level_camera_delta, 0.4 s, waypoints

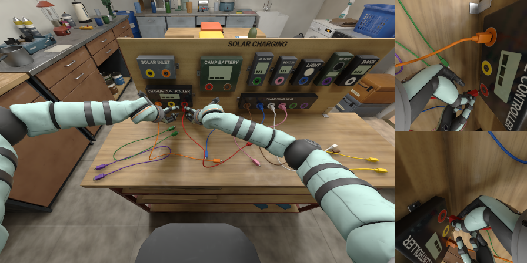R -59 409 478, -70 -5 71, 0 100 7, 0, tips 17 32 104, 13 49 106, 5 38 52. L -93 405 463, 70 13 70, 18 -98 1, 13, tips 13 -21 104, 13 -57 105, 5 -36 62. Base. Head 0 42. Camera 504, 0 76 64, 100 0 0

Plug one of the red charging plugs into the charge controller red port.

R499502504505502500501t500526488i506474487 L500500500500500500501t500500500i500500500m500500500 B500500500
